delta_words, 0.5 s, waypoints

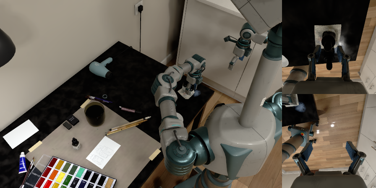R 517 994 1034, 0 100 -1, 70 1 71, 96. L 295 1155 992, 0 100 0, 74 0 67, 50. Camera 1197, 0 77 64, 100 0 0

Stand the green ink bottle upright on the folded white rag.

R right 0 tipaway 0 L left 1 up 74 near 1 tipaway 0 open 4
